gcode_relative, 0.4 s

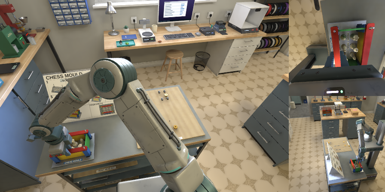R 343 451 89, 0 -1 -100, 100 7 0, 19. Base. Camera 4 138 747, 70 -10 -71, -15 -99 0

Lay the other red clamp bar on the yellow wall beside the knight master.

G91 G1 X0.2 Y0.0 Z1.8 A0.0 B0.0 C0.0 S29.3
